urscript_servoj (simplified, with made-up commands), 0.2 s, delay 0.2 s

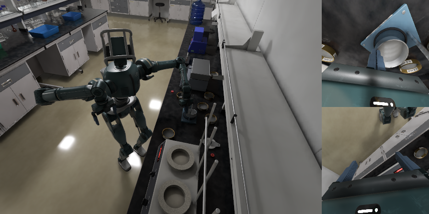R joints 6 114 27 127 -51 100 -135, 274 -314 343, 0 0 -100, 0 100 0, 110. L joints 91 68 -105 112 79 -62 21, 456 298 77, 24 -11 -96, 43 90 0, 1. Torso joints 428. Base. Camera 938 -614 1070, -47 56 -69, 74 67 4
right: servoj([0.1039, 1.9824, 0.4738, 2.2092, -0.8872, 1.7423, -2.3610])
right: rq_move(0)
left: servoj([1.5839, 1.1872, -1.8365, 1.9479, 1.3834, -1.0838, 0.3651])
left: rq_move(252)
set_torso([0.428])
set_base([0.000, 0.000, 0.0000])

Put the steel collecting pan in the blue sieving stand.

left: servoj([1.5538, 1.1659, -1.8514, 1.9469, 1.3262, -1.0736, 0.4023])
left: rq_move(254)
set_base([0.000, 0.000, -0.0001])
